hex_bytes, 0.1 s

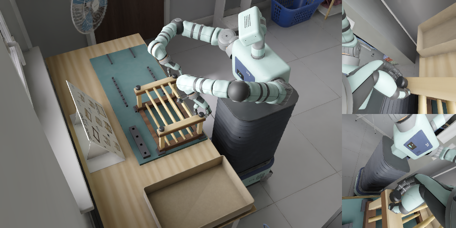R 38 1291 1367, 1 100 0, 96 -1 -29, 33, tips 11 16 104, 18 62 105, 3 62 105. L 171 1291 1088, 0 100 -1, -93 0 36, 33, tips 14 -16 105, 17 -63 105, 3 -61 105. Base. Camera 1489, 1 76 64, 100 -1 0

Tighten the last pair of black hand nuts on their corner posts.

8098047FD80080080094D8008008008008008008008008007F77F280280080080096D800800800800800800800800800800800800
